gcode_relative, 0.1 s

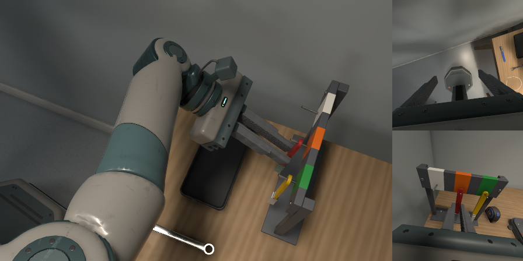R 588 -731 148, 14 -84 -53, -99 -17 0, 15. L 519 -60 411, 0 0 -100, 0 -100 0, 128. Camera 323 -740 732, 34 25 -91, 54 -84 -3

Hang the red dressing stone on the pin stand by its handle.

T1 G91 G1 X0.0 Y0.0 Z0.0 A-0.1 B-0.1 C0.0 S0.0
